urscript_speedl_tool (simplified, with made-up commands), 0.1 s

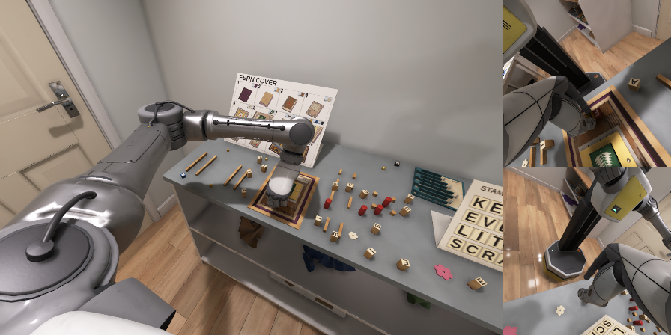R 581 382 101, 0 100 0, -96 0 -28, 10, tips 16 32 134, 16 70 135, 7 47 81, -11 44 71. L 77 503 407, 8 99 13, 45 -15 88, 3, tips 16 -37 134, 17 -64 135, 7 -49 68, -11 -46 60. Base. Head 28 41. Camera 534, 0 66 75, 100 0 0

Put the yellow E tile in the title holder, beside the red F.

right: speedl(in_tool([0.000, 0.000, 0.000, 0.00, 0.00, 0.00]), a=5)
right: rq_move(230)
right: set_thumb([0.000, 0.000, 0.000])
right: set_index([0.000, 0.000, 0.000])
right: set_middle([0.000, 0.000, 0.000])
right: set_ring([0.000, 0.000, 0.000])
left: speedl(in_tool([0.001, -0.007, -0.002, 0.10, 0.00, 0.00]), a=5)
left: rq_move(255)
left: set_thumb([0.000, 0.000, 0.000])
left: set_index([0.000, 0.000, 0.000])
left: set_middle([0.000, 0.000, 0.000])
left: set_ring([0.000, 0.000, 0.000])
set_base([0.000, 0.000, 0.00])
set_head([0.00, 0.00])
